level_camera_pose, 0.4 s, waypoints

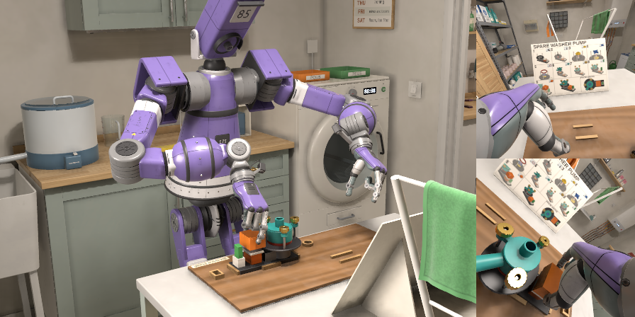R 21 567 1443, -15 99 -8, 48 0 -88, 33, tips 15 14 124, 15 79 125, 6 45 63, -10 43 55. L 328 502 1560, -34 88 -32, -69 0 73, 45, tips 15 -6 125, 15 -88 126, 6 -44 74, -10 -40 66. Base. Camera 665, -1 24 97, 100 3 0
R505642611485599492548500412033t500500500i500500500m500500500r500500500 L582625640466588468431500573045t500500500i500500500m500500500r500500500 B500500500

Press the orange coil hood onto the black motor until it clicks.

R505644611484598492548501412017t501518497i502482497
